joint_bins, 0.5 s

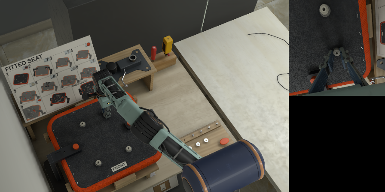R joints -39 56 -38 67 34 67 91, 620 206 256, 0 -1 -100, 100 0 0, 21. Torso joints 409. Base. Camera -265 526 1865, 46 -27 -84, -47 -88 3

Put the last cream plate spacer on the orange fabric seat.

128 128 128 128 128 128 128 65 128 128 128 128
